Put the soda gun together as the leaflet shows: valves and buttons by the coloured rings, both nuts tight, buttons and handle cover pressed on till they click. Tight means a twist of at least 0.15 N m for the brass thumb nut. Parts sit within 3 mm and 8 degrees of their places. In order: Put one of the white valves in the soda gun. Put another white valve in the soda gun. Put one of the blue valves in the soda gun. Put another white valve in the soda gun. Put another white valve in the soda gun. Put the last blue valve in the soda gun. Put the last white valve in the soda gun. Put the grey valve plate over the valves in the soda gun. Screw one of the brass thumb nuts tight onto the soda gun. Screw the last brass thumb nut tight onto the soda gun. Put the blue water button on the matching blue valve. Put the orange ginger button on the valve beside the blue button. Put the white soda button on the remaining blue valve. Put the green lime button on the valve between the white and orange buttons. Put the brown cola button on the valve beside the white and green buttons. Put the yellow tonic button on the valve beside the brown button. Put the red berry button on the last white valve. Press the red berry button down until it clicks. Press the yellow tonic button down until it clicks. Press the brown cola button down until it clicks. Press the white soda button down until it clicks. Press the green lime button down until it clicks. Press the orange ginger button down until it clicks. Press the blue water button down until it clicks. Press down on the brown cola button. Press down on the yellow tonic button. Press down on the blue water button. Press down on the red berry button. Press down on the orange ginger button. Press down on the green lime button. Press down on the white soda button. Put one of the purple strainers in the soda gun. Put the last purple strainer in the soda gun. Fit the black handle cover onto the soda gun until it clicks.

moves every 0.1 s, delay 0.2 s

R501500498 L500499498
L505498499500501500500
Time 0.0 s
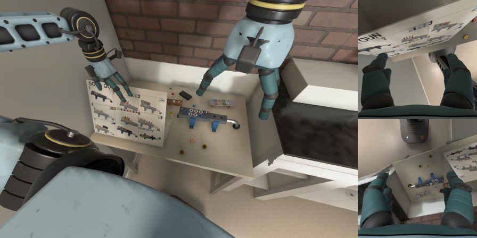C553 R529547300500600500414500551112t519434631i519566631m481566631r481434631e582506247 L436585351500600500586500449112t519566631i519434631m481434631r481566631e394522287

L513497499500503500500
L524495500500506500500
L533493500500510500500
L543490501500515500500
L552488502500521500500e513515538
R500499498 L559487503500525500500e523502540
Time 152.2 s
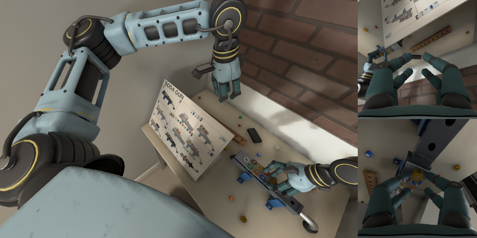C553 R588632277468594513463500407031t519477631i519524632m481523631r481477631e621556199 L539573331527596504484500599019t519518631i519482631m481483631r481517631e449535332

Rt500505500i500495500m500496500r500505500
Rt500505500i500496500m500496500r500505500
Rt500499500i500501500m500496500r500505500
Rt500499500i500501500m500496500r500505500
Rm500496500r500505500
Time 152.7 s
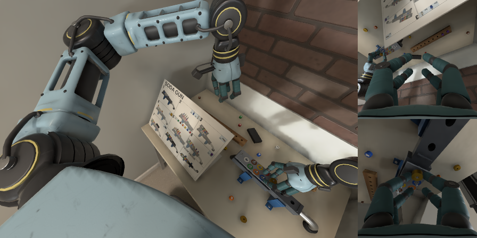C553 R588632277468594513463500407018t519483632i519517631m481517631r481485631e621556199 L539573331527596504484500599019t519518631i519482631m481483631r481517631e449535332

Rm500496500r500505500
Rm500496500r500505500
Rm500496500r500505500
Rm500496500r500505500
Rt500502500i500498500m500499500r500501500
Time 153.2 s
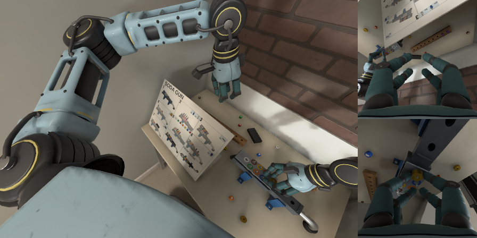C553 R588632277468594513463500407021t519482631i519518631m481511631r481491631e621556199 L539573331527596504484500599019t519518631i519482631m481483631r481517631e449535332

Rt500508497i500489496m500491496r500509495
Rt500514494i500480491m500483490r500517489
Rt500518492i500475488m500478487r500522486
R499499500500507500500t500516493
R500499501500520500500t500516493
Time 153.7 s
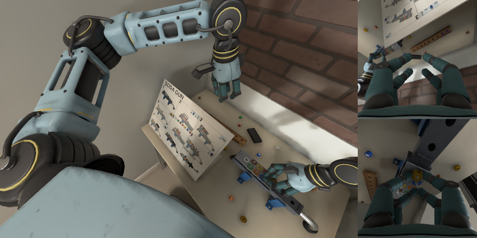C553 R588632277468594513463500407016t519484630i519516630m481507629r481496629e621556199 L539573331527596504484500599019t519518631i519482631m481483631r481517631e449535332

R501499502500536500500
R503499503500552500500
R504499503500563500500e498498486
R505499503500570500500
R506499502500573500500
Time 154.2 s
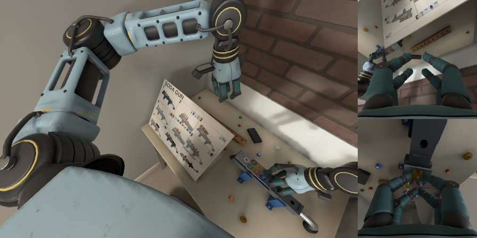C553 R589633278475594523431500428015t518484630i519516630m481507629r481496629e620556195 L539573331527596504484500599019t519518631i519482631m481483631r481517631e449535332

R506499501501574500500
R507499499501575500500
R507499498501575500500
R506499496501576500500e503506532
R506499495501576499500e502507539
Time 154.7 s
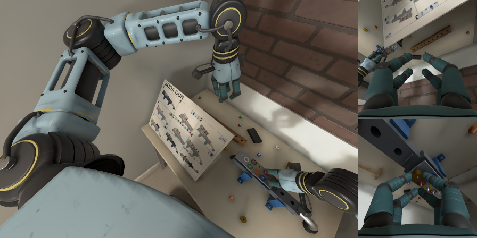C553 R592633279505594533401500516015t518485630i519516630m481507629r481496629e620557194 L539573331527596504484500599019t519518631i519482631m481483631r481517631e449535332

R505499494500576499500e500507544
R503499493500576499500e498509544
R502499492500575499500e496510541
R500499491500575499500e494512537
R499499491500575500500e493511532
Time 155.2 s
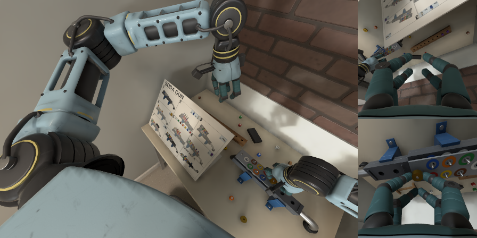C553 R595633277529594516452500588015t518485630i519516630m481507629r481496629e621559208 L539573331527596504484500599019t519518631i519482631m481483631r481517631e449535332

R497499491500575500500e493511526
R496499492500575500500e494510520
R494499493500575500500e495510514
R493499494500575500500e496510508
R492499495500575500500e498507502
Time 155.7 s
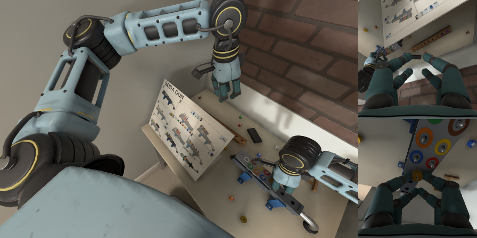C553 R595633273527594481557500582015t518485630i519516630m481507629r481496629e619563219 L539573331527596504484500599019t519518631i519482631m481483631r481517631e449535332

R492499496499574500500
R492499498499572500500
R492499499499565500500
R493499499500555500500
R495499499500540500500
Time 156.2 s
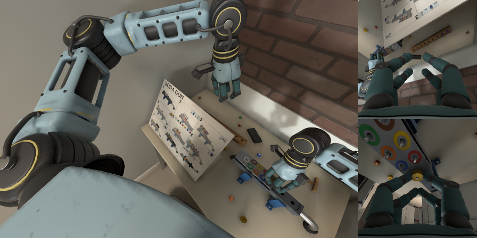C553 R591633271499594466600500498016t517484630i519516630m481507629r481496629e618566220 L539573331527596504484500599019t519518631i519482631m481483631r481517631e449535332

R496499497500524500500
hold
hold
Rt501515494i499475487
hold
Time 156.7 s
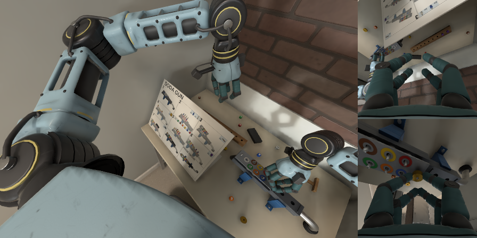C553 R589632272484594470590501456015t518485630i519516630m481507629r481496629e618567215 L538573330527596504484500599019t519518631i519482631m481483631r481517631e448535332

hold
R498499498500510500500
R497500499500521500500
R496500499500528500500
R496500500500529500500
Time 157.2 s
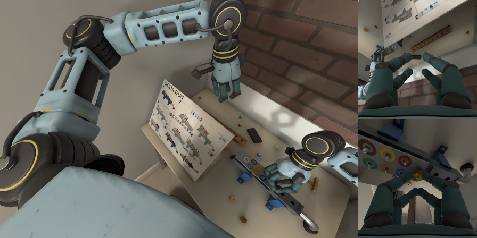C553 R589632272484594470589501454015t519485630i519516630m481507629r481496629e618567215 L539573331527596504484500599019t519518631i519482631m481483631r481517631e449535332

R497499500500521499500
hold
hold
R498500499500502500500
hold
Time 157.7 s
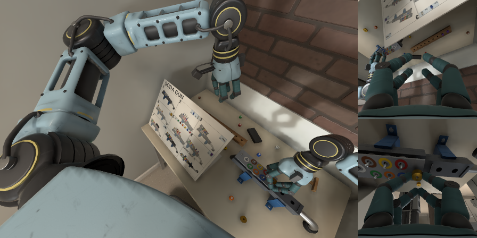C553 R588632273475594476569500428016t518484631i519516630m481507629r481496629e619568212 L539573331527596504484500599019t519518631i519482631m481483631r481517631e449535332

Ri499476488
Rt500512495i499481492m500484492r500516491 L499499498t500506500i500494500m500494500r500506500
Rt500504499i500494498m500495498r500505498 L501499492t500507500i500493500m500493500r500507500
R499499499t500499500i500501500m500501500r500499500 L504499483500502500500
Rt500497500i500503500m500503500r500497500 L508500471500504500500
Rt501495500i500505500m500505500r500495500 L512501460500507499500
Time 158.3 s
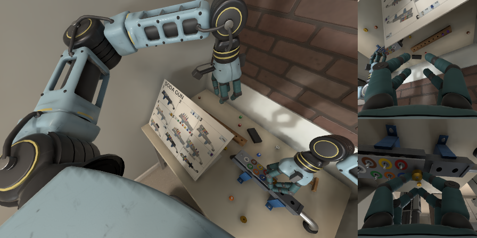C553 R588632273475594477569500427017t518483631i519516630m481507630r481496630e619568212 L539573330527596504484500599029t519523631i519478631m481478631r481522631e449535332

R499499499t501490500i500510501m500514501r500484501 L517505449500510499500
R499497499t501493500i500510501r500484501 L520510440500513499500
R499490499t500498500i500503501m500511501r500486501 L522520434500516499500
R501480498 L522531432500519499500
R508469494m500503500e504485492 L520542434500522498500
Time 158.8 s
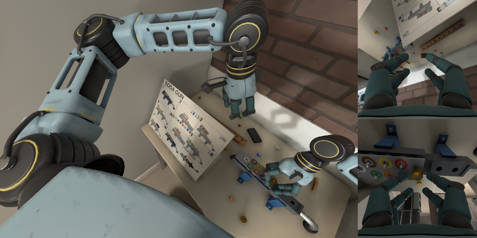C553 R589632273475594477569500427036t519474631i519526631m481520631r481481631e619568212 L545574313528596502496500600033t519525631i519476631m481476631r481524631e456534332

R517461489 L518552438499524498500
R525460484 L516557442499525498500
R529461482 L516560445499525498500
R528468483 L515561446499525498500e536528491
R523476486 L515562446499526497500
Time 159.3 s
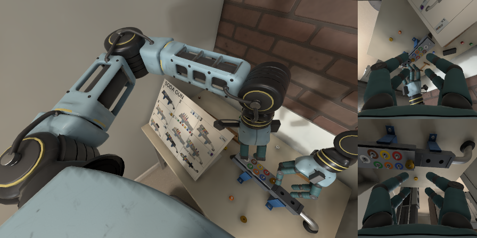C553 R594620270475594477568501427033t519476631i519525631m481524631r481476631e620562208 L553592289528596493525499597033t519525631i519476631m481476631r481524631e470540331

R514485490 L514562447499526497500
L514563447498525498500
L514563447498524498500
L514563448499522498500
R499499500 L514560450499520498500
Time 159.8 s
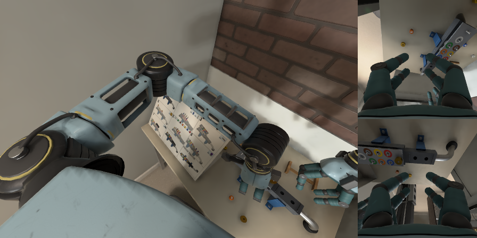C553 R601612265475594477568501427033t519476631i519525631m481524631r481476631e620559202 L559616268526595483556500583033t519525631i519476631m481476631r481524631e484551326

L513556453499517498500
L511549459499514498500
L509542466500511498500
L507533474500508499500
L505525480500506499500
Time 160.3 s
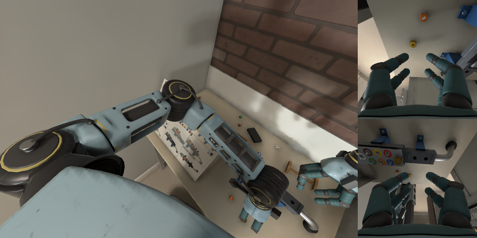C553 R601612265475594477569500427033t519476631i519525631m481524631r481476631e620558202 L564638249522594475574500567033t519525631i519476631m481476631r481524631e497565315

L502516487
hold
hold
hold
hold
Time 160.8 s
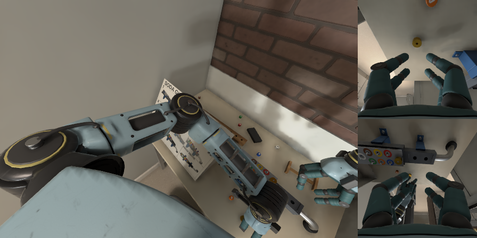C553 R601612265475594477569500427033t519476631i519525631m481524631r481476631e620559202 L566646243521594474578500562033t519525631i519476631m481476631r481524631e502571308

L498510501
L497520502
L497526502
L497526501
L498522500
L498517500
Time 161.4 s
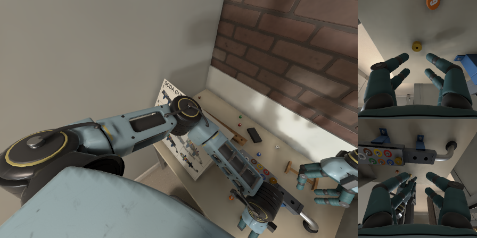C553 R601612265475594477569500427033t519476631i519525631m481524631r481476631e620559202 L566651243521594473578500562033t519525631i519476631m481476631r481524631e501573307

hold
L499505500
hold
hold
hold
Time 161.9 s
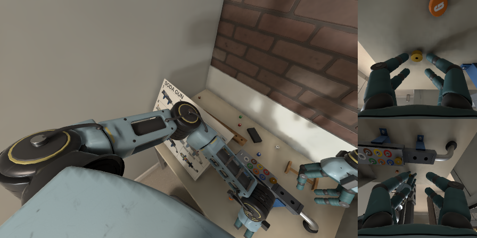C553 R601612265475594477569500427033t519476631i519525631m481524631r481476631e620559202 L566657243521594473578500562033t519525631i519476631m481476631r481524631e501577306

Lt500495500i500504500m500505500r500495500
hold
Li500504500m500505500r500495500
Lt500495500i500504500m500505500r500495500
Lt500495500i500504500m500505500r500495500
Lt500495500i500504500m500505500r500495500
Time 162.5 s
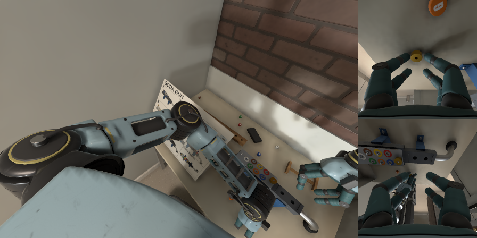C553 R601612265475594477568500427033t519476631i519525631m481524631r481476631e620559202 L566657243521594474578500562026t519520631i519478631m481481631r481519631e501577305

Lt500495500i500504500m500505500r500495500
Lt500500501i500499500m500505500r500495500
Lt500501500m500505500r500495500
Lm500505500r500495500
Lm500505500r500495500
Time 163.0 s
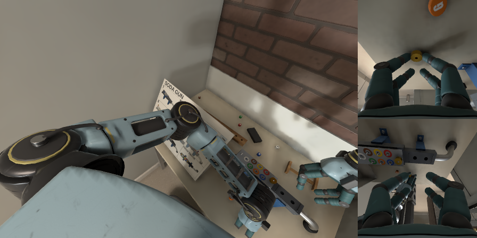C553 R601612265475594477569500427033t519476631i519525631m481524631r481476631e620559202 L566657244521594474578500562020t518516631i519480631m481488631r481512631e501576305

Lm500505500r500495500
Lt501500500m500503500r500497500
Lt500497499i500505499m500504498r500496498
Lt500493498i500510497m500508495r500491495
Lt500491497i500513496m500512494r500488494
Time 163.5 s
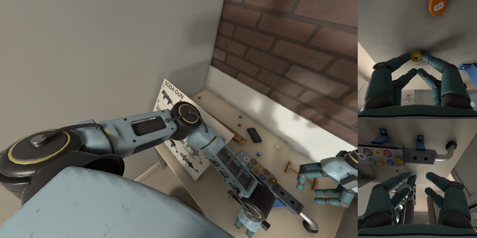C553 R601612265475594477568500427033t519476631i519525631m481524631r481476631e620559202 L566657243521594474578500562020t519516631i519480631m481493631r481507631e501577305

Lm500511494r500489494
Li500513496
Lm500511495
Lr500489495
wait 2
R506499495 L498492500
R514499490 L499484501
R524500485 L502471507t500494498i500510497m500509496r500491496
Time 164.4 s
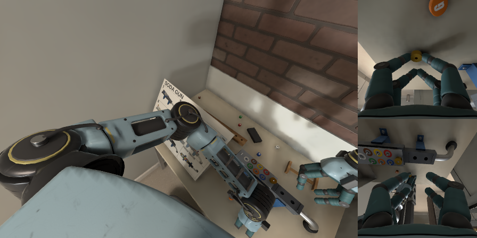C553 R601612265475594477569500427033t519476631i519525631m481524631r481476631e620559202 L566657243521594474578500562017t519514630i519482630m481494630r481506630e501577305

R529500481 L507462515t500496499i500506498m500505498r500495498e497479513
R529499482 L513454529t500497499i500505498m500504498r500496498e495473517
R525499484 L519450542t500496499i500506498m500505498r500495498
R516499490 L525448553i500508498m500507497r500493497
L528447561t500494498i500510497m500508496r500492496
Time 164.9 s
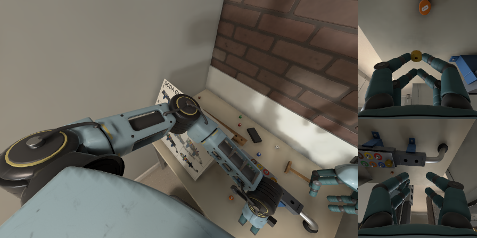C553 R609612261475594477568501427033t519476631i519525631m481524631r481476631e620557197 L567649246521594474578500562017t519515631i519481631m481494630r481506630e500571309

L528449567i500511497m500510496r500490496
L523453570t500492497i500512496m500511495r500489495
L511464573
L498478574
L485493568i500512496
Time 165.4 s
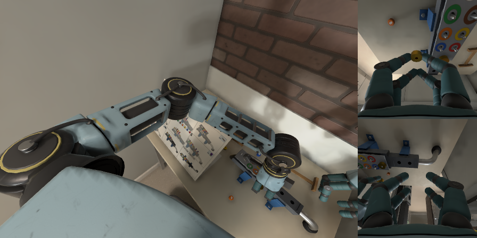C553 R614612258475594477568500427033t519476631i519525631m481524631r481476631e619557194 L578628270521594474578500562017t519515631i519482631m481494630r481506630e497562315

L477503558
L476508543t500494498i500510497m500509496r500491496
L479509531t500496499i500506499m500505498r500495498
L486507518t500497499i500505499m500504498r500496498
L492504509500500500500
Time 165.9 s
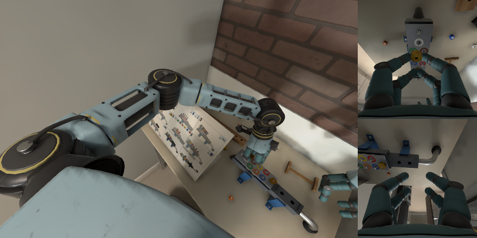C553 R614612257475594477568500427033t519476631i519525631m481524631r481476631e619557194 L575624295521594473579500562017t519515631i519482631m481494630r481506630e488561323

hold
hold
hold
hold
hold
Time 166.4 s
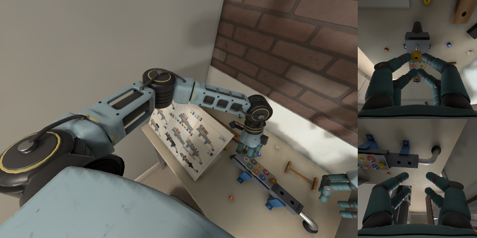C553 R614612257475594477568500427033t519476631i519525631m481524631r481476631e619557194 L572626300521594473578500562018t519515631i519481631m481494630r481506631e485562325

R498499500
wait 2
L500501501500490500500
L501502502500482500500
L501504502500482500500
L501504502
L500504500
L499504500
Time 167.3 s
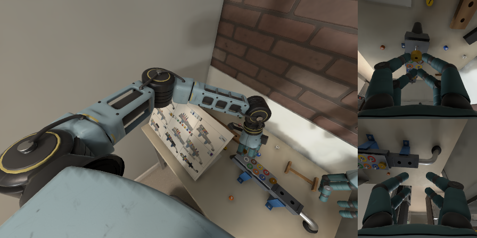C553 R614612258475594477568500427033t519476631i519525631m481524631r481476631e619557194 L572626301524594476572500570018t519515631i519481631m481494630r481506631e484561325

hold
hold
hold
hold
L498500499
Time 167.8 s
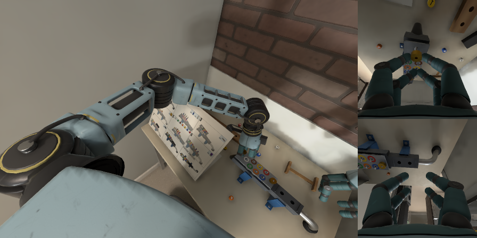C553 R614612258475594477568500427033t519476631i519525631m481524631r481476631e619557194 L573628301525594477567500575018t519515631i519481631m481494630r481506631e484562325

L498502499500502499500
L498503498500505499500
L498503498500509499500
L498503498500512500500
L498504498500514500500
L498503499
L498501499500506500500
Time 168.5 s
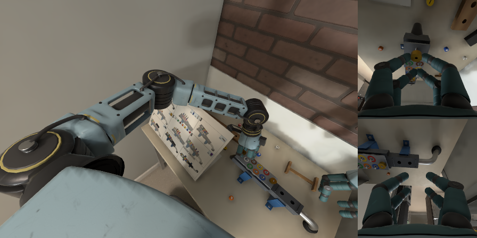C553 R614612258475594477568500427033t519476631i519525631m481524631r481476631e620557194 L573629301524594475572500569018t519515631i519481631m481494630r481506631e484563325

hold
hold
hold
L498501500
L499504500
L499505500
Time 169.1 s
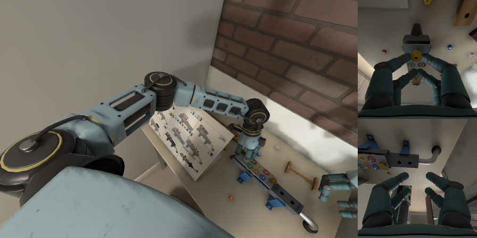C553 R614612258475594477569500427033t519476631i519525631m481524631r481476631e620557194 L572630300522594473578500562018t519515631i519481631m481494630r481506631e485564324

L499505499
hold
L498502499
hold
hold
